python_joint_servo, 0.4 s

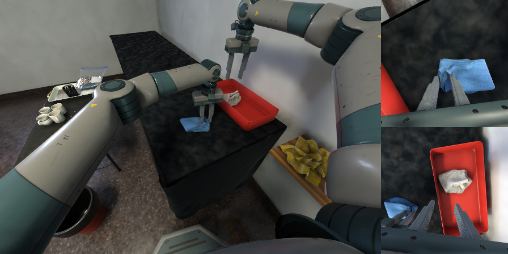R joints 113 40 -111 64 -72 92 -153, 725 -401 202, 0 0 -100, -9 -100 0, 54. L joints 89 -16 -91 55 90 -87 -112, 618 -230 38, 0 -3 -100, 5 100 -3, 30. Torso joints 549. Base. Head -14 46. Camera 134 -23 525, 67 -17 -72, -25 -97 0
right.servo_j([1.973, 0.699, -1.937, 1.119, -1.257, 1.610, -2.678])
right.gripper.move(0.054)
left.servo_j([1.555, -0.283, -1.590, 0.955, 1.575, -1.514, -1.958])
left.gripper.move(0.030)
torso.move(0.549)
base.move(0.000, 0.000, 0.000)
head.move(-0.251, 0.799)

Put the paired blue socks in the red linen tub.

left.servo_j([1.536, -0.290, -1.557, 0.944, 1.571, -1.462, -1.965])
